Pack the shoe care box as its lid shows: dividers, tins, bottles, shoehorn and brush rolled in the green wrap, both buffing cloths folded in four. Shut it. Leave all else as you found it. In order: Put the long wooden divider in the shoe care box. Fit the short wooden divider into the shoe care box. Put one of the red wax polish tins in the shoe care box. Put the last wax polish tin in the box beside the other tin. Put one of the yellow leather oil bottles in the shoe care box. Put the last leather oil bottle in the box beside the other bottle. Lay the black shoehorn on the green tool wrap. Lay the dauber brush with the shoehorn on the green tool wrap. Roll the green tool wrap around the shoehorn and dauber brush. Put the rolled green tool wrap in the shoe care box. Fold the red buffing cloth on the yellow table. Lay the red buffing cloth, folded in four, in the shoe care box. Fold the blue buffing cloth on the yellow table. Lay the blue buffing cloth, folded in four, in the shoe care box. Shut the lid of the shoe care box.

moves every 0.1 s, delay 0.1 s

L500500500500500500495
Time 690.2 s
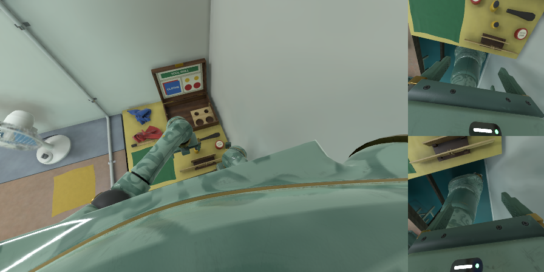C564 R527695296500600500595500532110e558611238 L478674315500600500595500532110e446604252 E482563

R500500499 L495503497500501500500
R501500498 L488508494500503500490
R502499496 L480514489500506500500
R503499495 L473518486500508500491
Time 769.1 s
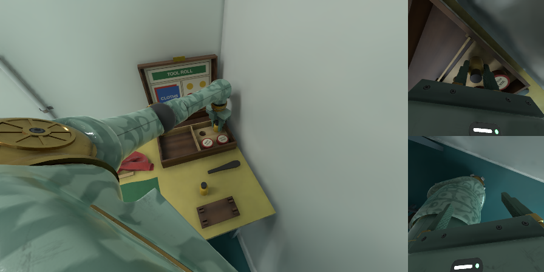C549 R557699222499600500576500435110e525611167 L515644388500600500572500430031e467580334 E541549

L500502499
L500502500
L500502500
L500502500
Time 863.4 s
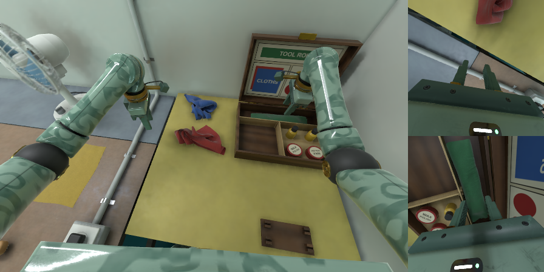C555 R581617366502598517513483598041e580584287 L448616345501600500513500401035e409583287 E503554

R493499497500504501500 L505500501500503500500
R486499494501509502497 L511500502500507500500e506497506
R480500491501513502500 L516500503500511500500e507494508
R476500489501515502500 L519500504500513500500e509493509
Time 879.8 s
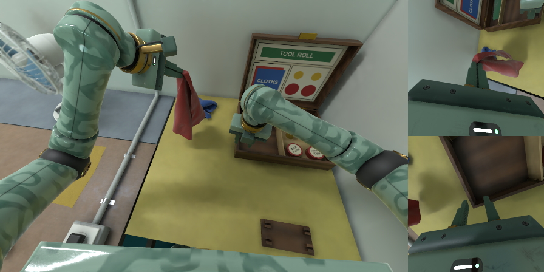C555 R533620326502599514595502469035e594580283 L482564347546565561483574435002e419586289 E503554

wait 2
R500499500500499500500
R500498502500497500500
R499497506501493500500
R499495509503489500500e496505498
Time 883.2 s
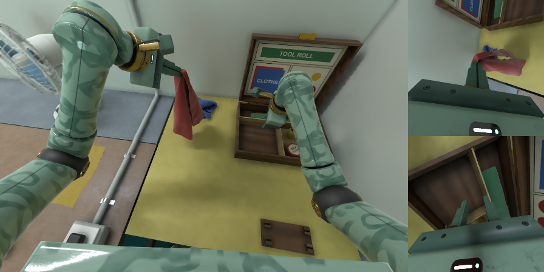C555 R558619350504595531530469591035e577600272 L480564350546565561483574435002e419586289 E503554

L484498515
L483498515e497500500
L483498516
L484498516501500499500
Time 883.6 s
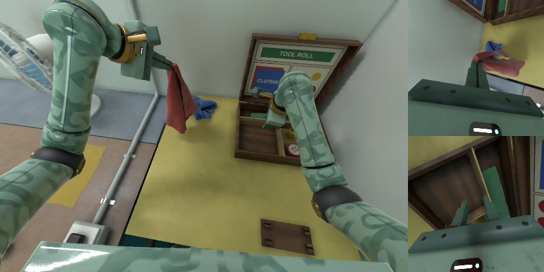C555 R558619350504595531530469591035e577600272 L473564356546565561483574435002e417584289 E503554

L485499515
L486502512500500500500
L492507507
L499512502
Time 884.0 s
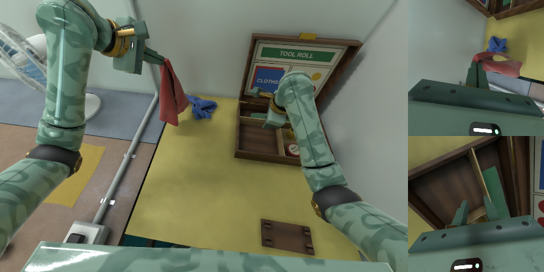C555 R558619350504595531530469590035e577600272 L467564362547564561483574435002e415584289 E503554

L505515497
L509515492e507513491
L512512488e508512492
L515509486499500501500e506508495
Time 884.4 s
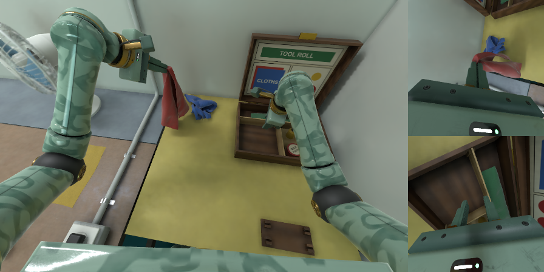C555 R558619350504595531530469591035e577600272 L469571361547564561483574435002e416588286 E503554

L516506485e506505497
L516506485499501501500
L517506484
L517506484499500500500
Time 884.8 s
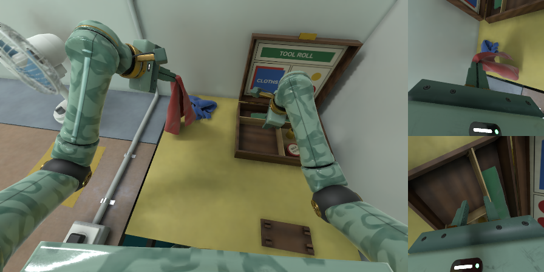C555 R558619350504595531530469591035e576600272 L476574355546566560481573434002e419591284 E503554

L516506485498500501500
L516507485497501501500
L516508485497501501500
L516510485496501501500e510505498
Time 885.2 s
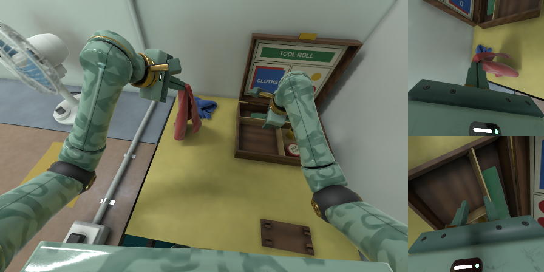C555 R558619350504595531530469591035e576600272 L483577349546568557480571432002e421592284 E503554

L516510485496501500500
L516509485496501500500
L516510485496501501500
L515509485496501501500
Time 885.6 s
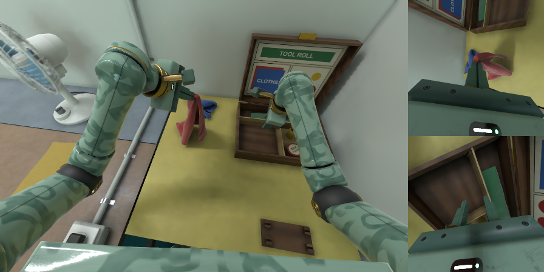C555 R558619350504595531530469591035e577600272 L490581343546571553479566428002e425594283 E503554

L512507488496501501500
L508505492
L504503496499500500500
hold
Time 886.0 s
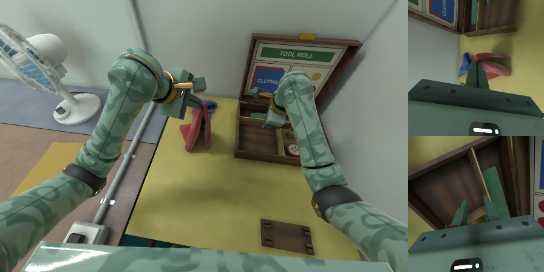C555 R558619350504595531530469591035e576600272 L495584338545574549478563426002e428595283 E503554

hold
L500499499
hold
hold
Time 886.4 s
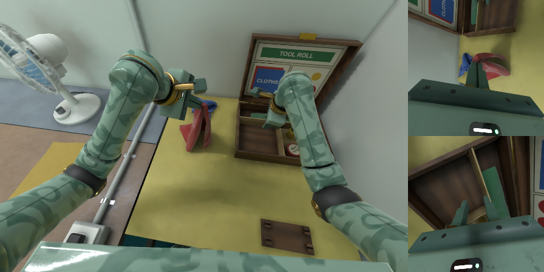C555 R558619350504595531530469591035e577600272 L495584338545574549478563426002e428595282 E503554

hold
hold
L498505498499500500500
L495511496499500501500
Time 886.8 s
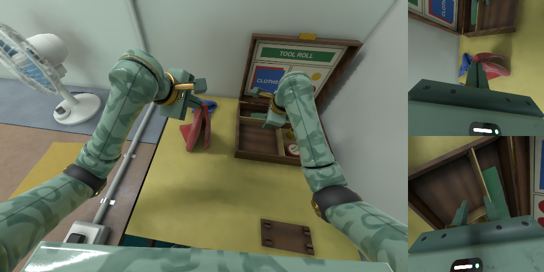C555 R558619350504595531530469591035e577600272 L495584338545574549478563425002e428595282 E503554

L493515494498500502500e496508489
L491517492498500502500
L490518490497500502500
L488517488497500503500
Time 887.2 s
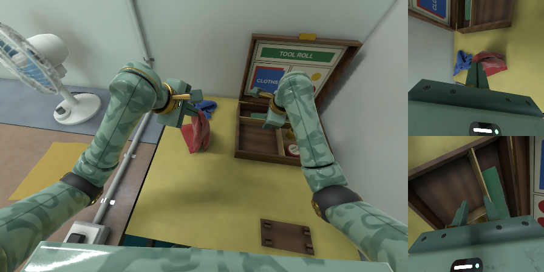C555 R558619350504595531530469591035e576600272 L492592335544577547476560424002e426598278 E503554

L486516487496500504500
L486515486496500504500
L486515486496500503500
L486514486496500503500
